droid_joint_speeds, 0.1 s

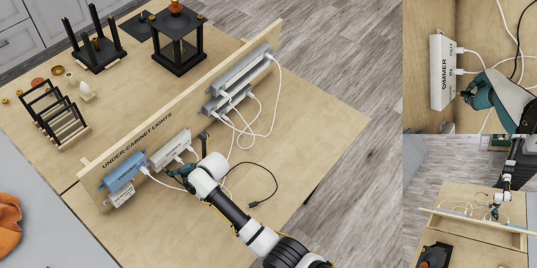R joints 35 2 64 8 -68 122, 673 -218 62, 69 57 -45, -4 -59 -81, 0, tips 15 37 124, 18 59 126, 7 45 63, -10 43 56, -22 42 51. Torso joints 428. Base. Camera 238 96 1058, 39 -41 -82, -73 -69 0

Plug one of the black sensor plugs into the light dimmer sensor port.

[0.03, -0.01, -0.08, -0.01, 0.05, 0.00, 1.00, -0.004, -0.053, 0.027, -0.010, 0.048, 0.028, 0.000, 0.000, 0.000, 0.000, 0.000, 0.000, 0.000, 0.000, 0.000, 0.000, 0.000, 0.000, 0.00]
